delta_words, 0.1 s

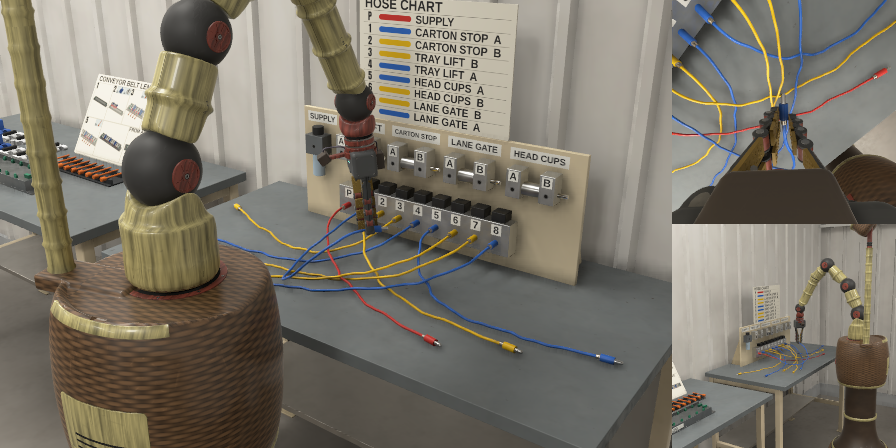R 59 646 1556, 10 100 1, 15 -1 -99, 13. Base. Camera 805, -1 38 92, 100 2 0

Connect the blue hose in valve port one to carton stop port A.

R left 7 up 14 away 42 tipaway 1 ccw 10 close 13 B500500500
